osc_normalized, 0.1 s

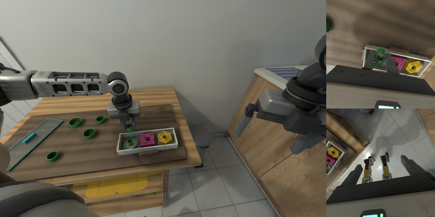R 378 -129 1039, 0 0 -100, 0 -100 0, 110. L 375 305 890, 1 1 -100, 52 -85 0, 30. Base. Camera 117 34 1291, 69 30 -66, 40 -92 0

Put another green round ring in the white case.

[0.000, 0.000, 0.000, 0.000, 0.000, 0.000, -1.00, -0.058, -0.035, 0.002, 0.000, 0.000, 0.000, 0.55, 0.000, 0.000, 0.000]
